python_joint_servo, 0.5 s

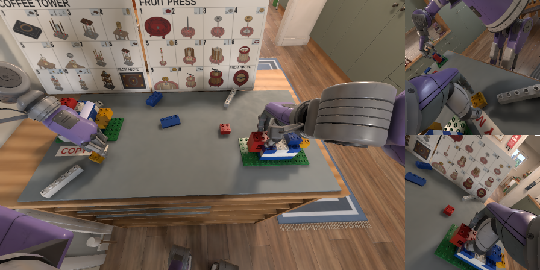R joints 119 49 -102 136 47 -72 80, 432 -80 92, 0 1 -100, 96 28 0, 27, tips 15 24 124, 23 66 125, 6 66 125, -10 43 56. L joints 133 102 -121 111 119 -75 -92, 291 374 37, 0 0 -100, 7 100 0, 24, tips 15 -20 124, 15 -74 125, 6 -44 74, -10 -40 66. Torso joints 423. Base. Head 15 55. Camera 159 19 434, 55 15 -82, 26 -96 0
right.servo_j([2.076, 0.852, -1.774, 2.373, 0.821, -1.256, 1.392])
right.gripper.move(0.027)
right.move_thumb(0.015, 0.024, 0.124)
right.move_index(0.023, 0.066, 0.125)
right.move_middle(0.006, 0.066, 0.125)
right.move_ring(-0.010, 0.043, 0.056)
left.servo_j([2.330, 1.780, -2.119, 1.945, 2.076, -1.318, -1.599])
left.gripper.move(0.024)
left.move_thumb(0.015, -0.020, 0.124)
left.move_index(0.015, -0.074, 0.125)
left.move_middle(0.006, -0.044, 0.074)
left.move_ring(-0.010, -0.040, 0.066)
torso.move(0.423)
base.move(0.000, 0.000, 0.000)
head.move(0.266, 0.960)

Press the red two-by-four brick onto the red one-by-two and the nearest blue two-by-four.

right.servo_j([2.074, 0.854, -1.774, 2.374, 0.820, -1.255, 1.389])
right.gripper.move(0.040)
right.move_thumb(0.015, 0.018, 0.124)
right.move_index(0.023, 0.074, 0.125)
right.move_middle(0.007, 0.074, 0.125)
right.move_ring(-0.010, 0.042, 0.059)
left.servo_j([2.309, 1.767, -2.146, 1.930, 2.076, -1.279, -1.628])
left.gripper.move(0.015)
left.move_thumb(0.015, -0.027, 0.124)
left.move_index(0.015, -0.069, 0.125)
left.move_middle(0.006, -0.043, 0.073)
left.move_ring(-0.010, -0.041, 0.065)
